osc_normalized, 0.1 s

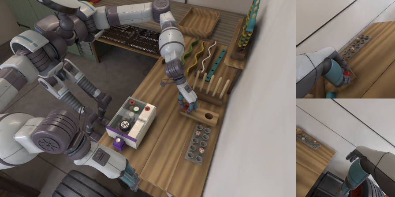R 751 -484 283, -1 0 -100, 100 0 -1, 119, tips 21 -14 152, 30 130 154, 6 130 155. L 853 36 54, 5 -1 -100, -96 27 -5, 17, tips 21 -37 153, 34 -74 155, 9 -74 155. Base. Camera 930 -586 880, -29 56 -78, 90 44 -2

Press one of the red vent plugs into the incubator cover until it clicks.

[0.000, 0.000, 0.000, 0.000, 0.000, 0.000, -1.00, 0.000, 0.000, 0.000, 0.000, 0.000, 0.000, 0.000, 0.000, 0.000, 0.000, 0.000, 0.000, 0.000, 0.000, 0.000, 0.99, 0.005, -0.034, -0.010, 0.000, 0.017, -0.004, -0.003, 0.013, -0.007, 0.000, 0.000, 0.000]
